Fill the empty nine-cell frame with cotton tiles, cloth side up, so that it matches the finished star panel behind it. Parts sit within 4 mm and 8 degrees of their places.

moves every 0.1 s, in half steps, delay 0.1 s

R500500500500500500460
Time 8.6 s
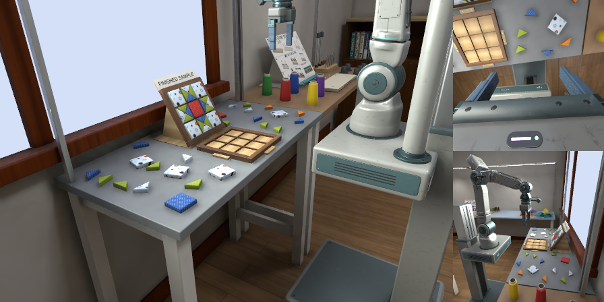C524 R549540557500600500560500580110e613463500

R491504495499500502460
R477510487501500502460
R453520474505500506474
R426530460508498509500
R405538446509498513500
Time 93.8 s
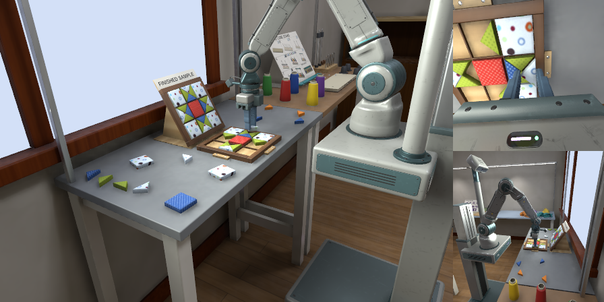C524 R519605533500600500556500583027e574478530

hold
R499500502500500500504
R501504504502500501500
R503506505
R503508505
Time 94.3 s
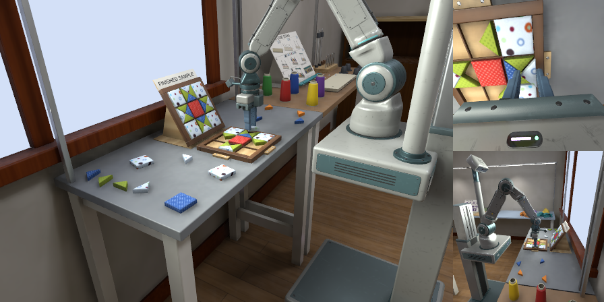C524 R519606534500600500556500583027e573479530

R501510502
R499510498e493506508
R496506493
R497506495
R499508498500500500510
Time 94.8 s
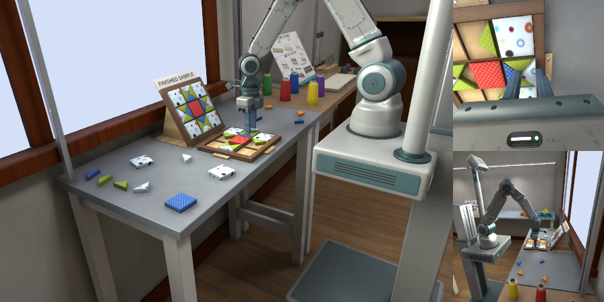C524 R519608533500600500556500583027e572480531

R500506500500500500508
hold
hold
R500498500
R499486498
R496472491499500502500
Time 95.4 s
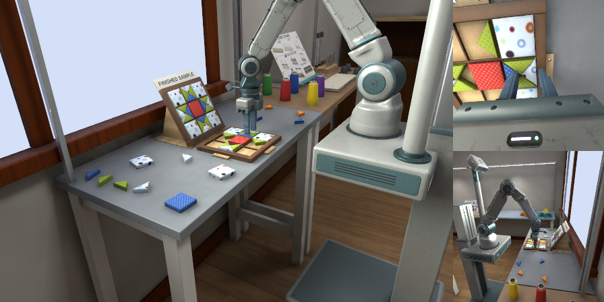C524 R518609533500600501556500583035e571480532

R487464465499504502500
R476464433500508500537
R464474402500510500500
R458486386500512500500
R455496381498512499500
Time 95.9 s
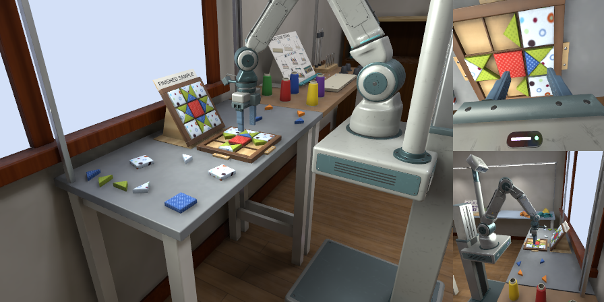C524 R514601521499600500559500581072e572477524

R456498379499512498500
R456500379500512500500e455518456
R456500379500512500500e455520454
R455502381500512500500
R457504383498512499500
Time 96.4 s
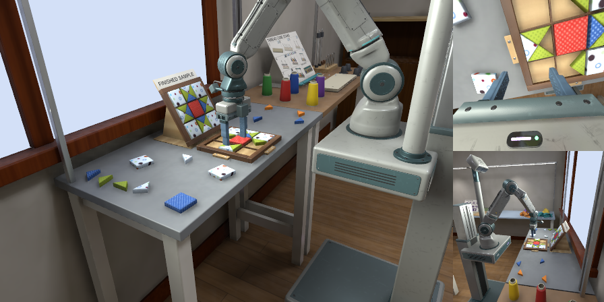C524 R502601490500600500568500574072e561480511

R464510396498510499500
R470514416499508502500
R481520444499506502500
R489522468
R495520488500502500500
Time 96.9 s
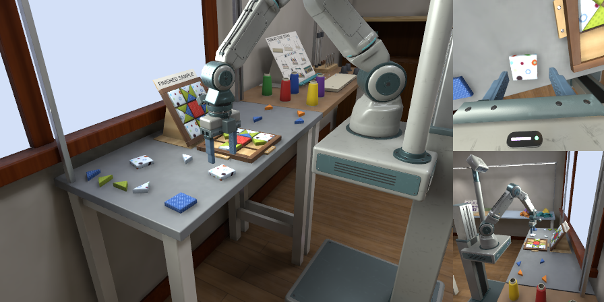C524 R494603466500600500574500568072e551487499

R499512498
hold
hold
R499500502
hold
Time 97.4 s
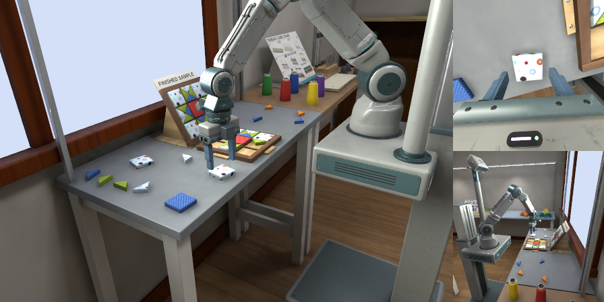C524 R493606465500600500574500567072e549489498

R500502500
R500512500
R502524501
R502528501
R502524501
R500516500
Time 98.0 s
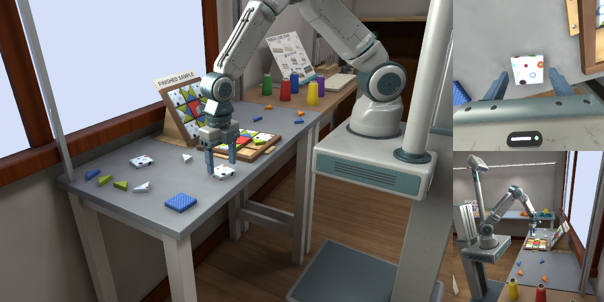C524 R493610465500600500574500567072e547491497

R500508500499500502460
R500504500500500500460
R500500500500500500460
R500500500500500500490
R500498500500500500490
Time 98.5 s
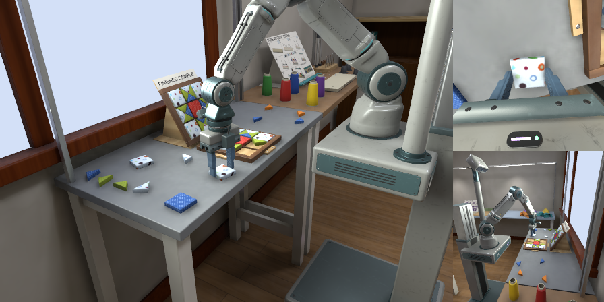C524 R493612465500600500574500567056e546492497

R501484502500500500490
R504466507
R518448530500494500500
R537442561500486500500
R555456591500478500500e563452562
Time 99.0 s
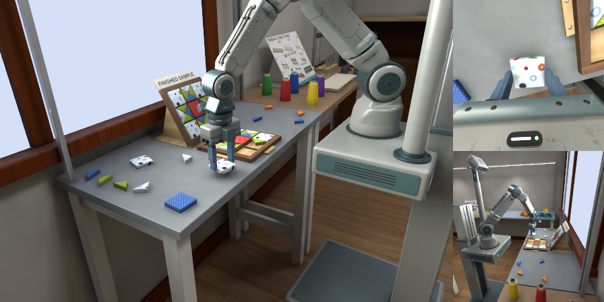C524 R494607467500600500573500568056e550488499

R567478607500476500500
R566500604499476498500
R557510591501478498500
R538518563501484498500
R522522538500492500500
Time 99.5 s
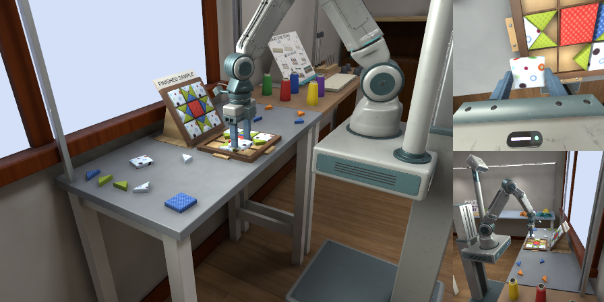C524 R509602491500600500558501581056e565478513

R510518515
R503512505
hold
R500502500
hold
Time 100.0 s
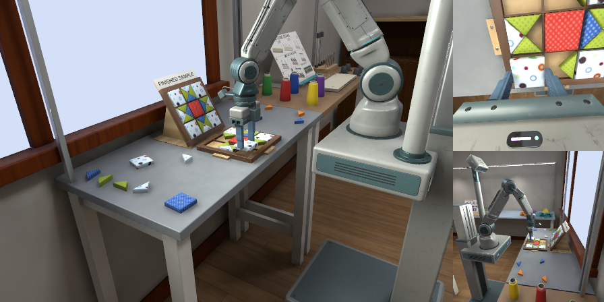C524 R512606496500600500555500583056e564479515

hold
R500506500502500501504
R502510499
R502514499
R502512501
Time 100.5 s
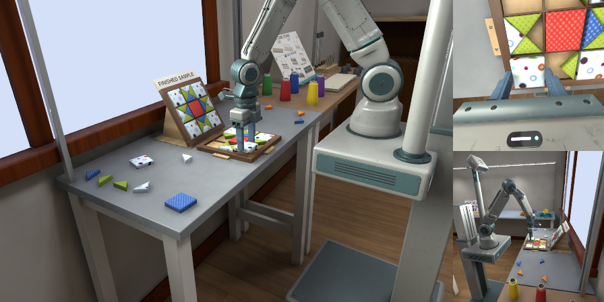C524 R513607496500600500555500583056e564479514

R500510500
R500510500
R500510500
R500510500500498500510
R500504500500498500508
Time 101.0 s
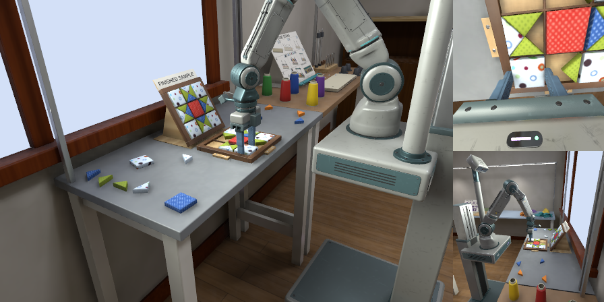C524 R513610496500600500555500583056e562480514

R500502500500500500500
hold
R502498501
R501482502500498500500
R508466509500494500500
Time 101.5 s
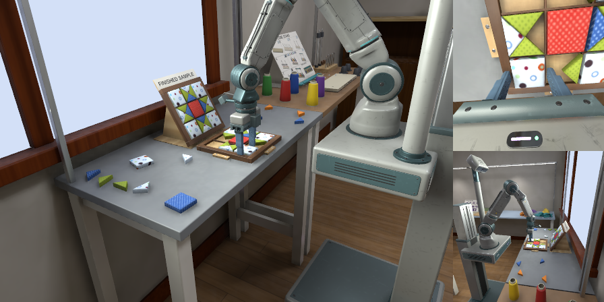C524 R513610496500600500555500583064e561481514

R527458535500480500500
R551458563500464500479
R569470586500448500500
R579484596500440500500
R583494601500438500500
